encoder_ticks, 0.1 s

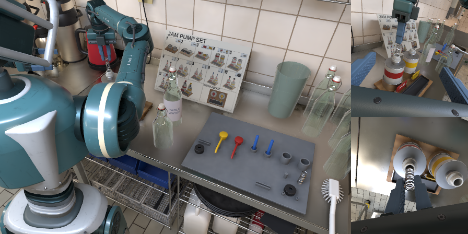R joints 101 3 -98 49 -76 91 37, 581 -27 242, 0 1 -100, 14 -99 -1, 16. L joints 67 66 -76 98 -12 45 -94, 498 168 273, 24 -97 -10, -97 -24 -1, 110. Torso joints 507. Base. Camera -400 -401 819, 73 6 -68, 7 -100 0
3196,2085,928,2603,1180,3085,2468,16,2808,2800,1181,3159,1913,2561,979,110,507,0,0,2048

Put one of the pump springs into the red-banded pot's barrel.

3187,2081,922,2602,1172,3076,2469,0,2807,2800,1181,3158,1913,2561,979,110,507,0,0,2048
